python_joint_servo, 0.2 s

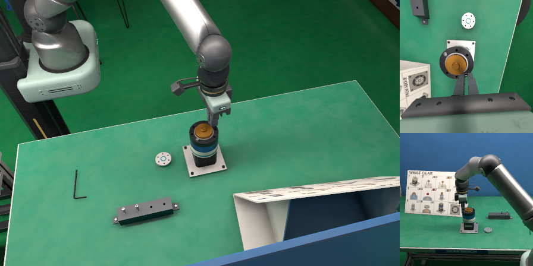R joints 24 42 -33 88 26 57 108, 444 -415 145, 0 0 -100, -14 99 0, 7. Torso joints 522. Camera 291 -962 827, 13 60 -79, 97 -23 -2
arm.servo_j([0.419, 0.737, -0.573, 1.532, 0.450, 1.003, 1.888])
arm.gripper.move(0.007)
torso.move(0.522)

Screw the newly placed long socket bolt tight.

arm.servo_j([0.475, 0.707, -0.477, 1.543, 0.372, 0.980, 1.524])
arm.gripper.move(0.022)
